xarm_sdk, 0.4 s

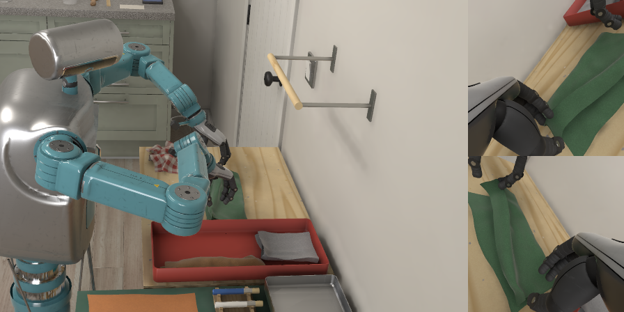R 497 -26 63, 0 0 -100, 90 44 0, 31, tips 15 24 124, 21 70 125, 4 70 126. L 509 192 62, 0 0 -100, -95 32 0, 30, tips 15 -25 124, 21 -69 125, 4 -69 125. Base. Camera 238 -1571 1019, 17 87 -46, 99 -15 8
right.set_servo_cartesian([496.9, -26.2, 62.5, 179.8, 0.0, 115.9])
right.set_gripper_position(274)
right.move_thumb(15.3, 23.9, 124.0)
right.move_index(21.1, 70.0, 124.9)
right.move_middle(3.9, 69.6, 125.6)
left.set_servo_cartesian([509.3, 192.3, 62.2, -179.9, 0.0, -108.4])
left.set_gripper_position(264)
left.move_thumb(15.0, -24.5, 124.0)
left.move_index(20.8, -69.4, 125.3)
left.move_middle(4.3, -69.2, 125.3)
base.move(0.0, 0.0, 0.0)

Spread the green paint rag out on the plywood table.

right.set_servo_cartesian([496.9, -26.2, 67.5, 179.9, 0.1, 116.0])
right.set_gripper_position(273)
right.move_thumb(15.2, 24.0, 124.0)
right.move_index(21.1, 69.9, 124.9)
right.move_middle(3.9, 69.7, 125.5)
left.set_servo_cartesian([509.0, 192.3, 67.7, -180.0, 0.0, -108.4])
left.set_gripper_position(269)
left.move_thumb(15.5, -24.1, 124.9)
left.move_index(21.5, -70.4, 125.9)
left.move_middle(4.3, -69.0, 125.3)
base.move(0.0, 0.1, 0.0)
